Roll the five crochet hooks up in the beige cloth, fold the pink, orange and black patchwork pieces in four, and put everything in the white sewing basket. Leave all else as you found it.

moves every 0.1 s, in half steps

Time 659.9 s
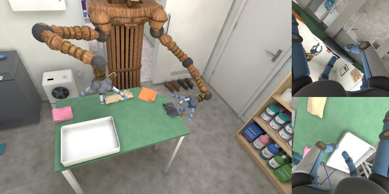C544 R451698440500600500508500400022t500479679i646500657m500521679r354500657e360617492 L596756482410526465524597510046t500533679i646500658m500467679r355500658e628720605

L494504500491500527500
L494502500491500527500e472526474
L494502500490500525500
L494502502491498521500
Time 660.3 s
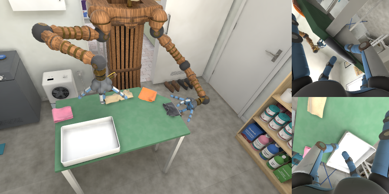C544 R451698440500600500508500400022t500479679i646500657m500521679r354500657e360617492 L595756482407503464502600501046t500533679i646500658m500467679r355500658e622727601

L496502501494500516500
L496500501495500512500
hold
hold
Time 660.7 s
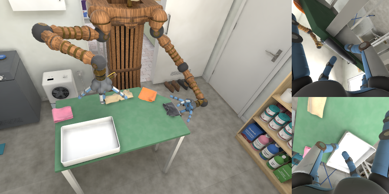C544 R451698440500600500508500400022t500479679i646500657m500521679r354500657e360617492 L594756481407493463494600498046t500533679i646500658m500467679r355500658e619730598

hold
hold
L496500501497500505500
L494500502497500511500
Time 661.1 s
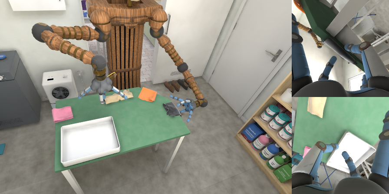C544 R451698440500600500508500400022t500479679i646500657m500521679r354500657e360617492 L594756481407490464491600496046t500533679i646500658m500467679r355500658e618730598

L494502500496500516500
L494500500494500516500
L494500500493500514500
L492500500493500512500
